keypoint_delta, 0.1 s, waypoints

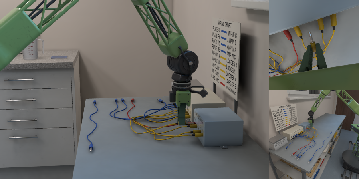R 167 483 1522, -1 100 0, 4 0 -100, 12. Base. Camera 538, 0 22 98, 100 1 0

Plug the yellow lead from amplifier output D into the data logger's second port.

R508521501502500487502500511 B500500499
